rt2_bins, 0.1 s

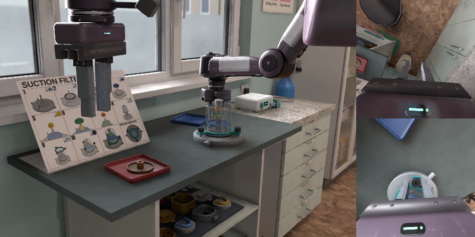R 474 -450 70, 0 0 -100, -80 -60 0, 32. L 400 496 318, 0 0 -100, 0 100 0, 30. Base. Camera 92 948 438, 35 -90 -25, -93 -37 1

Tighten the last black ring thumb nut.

0 128 127 130 128 128 162 167 128 128 128 128 128 128 185 128 128 128
